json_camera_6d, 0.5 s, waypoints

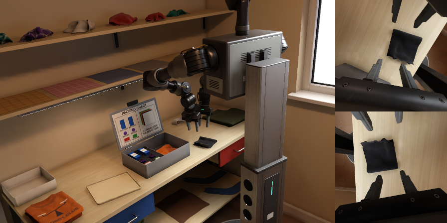R 237 89 2110, -2 99 16, -85 -11 51, 46. L 163 110 2015, 19 85 49, 85 11 -51, 46. Base. Camera 1746, -7 -93 -36
{"right": {"position": [0.237, 0.089, 2.110], "rotation": [-0.522, 0.126, -0.843, -0.852, -0.105, 0.512], "gripper": 0.046}, "left": {"position": [0.163, 0.110, 2.015], "rotation": [0.491, -0.515, 0.702, 0.851, 0.113, -0.513], "gripper": 0.046}, "base": [0.000, 0.000, 0.000]}

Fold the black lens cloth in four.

{"right": {"position": [0.257, 0.084, 2.118], "rotation": [-0.562, 0.120, -0.818, -0.826, -0.122, 0.550], "gripper": 0.046}, "left": {"position": [0.179, 0.105, 2.026], "rotation": [0.533, -0.508, 0.677, 0.824, 0.129, -0.552], "gripper": 0.046}, "base": [0.000, 0.000, 0.061]}
